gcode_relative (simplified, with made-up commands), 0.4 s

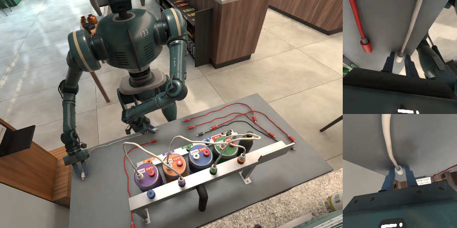R 376 -453 17, 70 0 -71, 1 100 1, 28. L 238 -30 16, 0 49 -87, -100 1 1, 28. Base. Camera 868 -19 868, -63 12 -76, 30 95 -10

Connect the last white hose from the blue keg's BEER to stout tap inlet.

T1 G91 G1 X-0.2 Y0.0 Z-1.5 A0.0 B0.0 C0.0 S0.1
T2 G91 G1 X-0.2 Y0.3 Z-0.4 A0.1 B0.1 C0.0 S0.0
